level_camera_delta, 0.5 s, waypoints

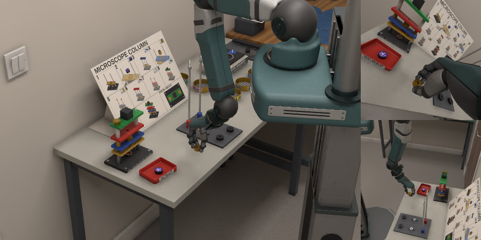R 62 1147 1674, 0 100 0, -60 0 80, 17, tips 16 32 125, 24 65 126, 6 62 125. Base. Camera 1220, 0 53 85, 100 0 0

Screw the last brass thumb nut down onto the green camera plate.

R427403524500489500485t500512496i499494498m500494498 B500500500
